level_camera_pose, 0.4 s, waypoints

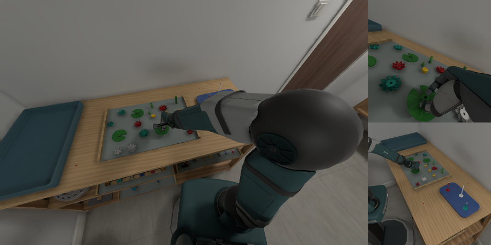R -122 560 392, -35 94 -7, -19 0 98, 6, tips 15 32 124, 16 63 125, 7 45 65. Camera 615, 0 80 61, 100 0 0
R469640348465594493481500598006t500500500i500500500m500500500

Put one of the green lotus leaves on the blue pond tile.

R478631355465594496489500599000t500505499i500496498
